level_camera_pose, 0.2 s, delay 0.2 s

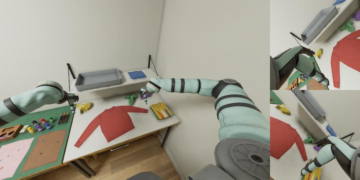R 61 441 490, 0 100 1, -34 -1 94, 81, tips 13 -10 103, 18 89 104, 3 90 105. L -350 389 367, 0 100 1, 34 1 -94, 81, tips 13 10 103, 18 -89 104, 3 -90 105. Base. Head -20 37. Camera 1603, 0 60 80, 100 0 0
R515610373500600501466499594081t500500500i500500500m500500500 L413597342500600501534501406081t500500500i500500500m500500500 B500500500 E500500

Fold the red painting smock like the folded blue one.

R516612377500600499466501594081 L413599346500600499534499406081 B559477500
